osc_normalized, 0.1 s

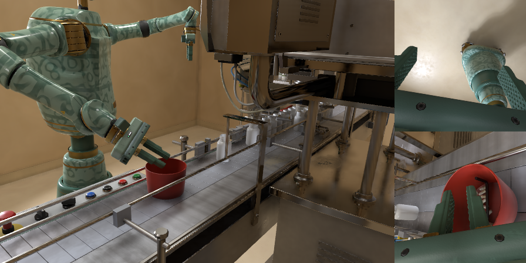R 363 -591 95, 85 -8 -52, -41 -74 -54, 18. L 491 355 287, 0 0 -100, 0 -100 0, 110. Camera 375 -1359 416, 9 95 -30, 100 -9 3

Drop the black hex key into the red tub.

[-0.052, 0.001, 0.070, 0.000, 0.000, 0.000, 0.66, 0.000, 0.000, 0.000, 0.000, 0.000, 0.000, -1.00]
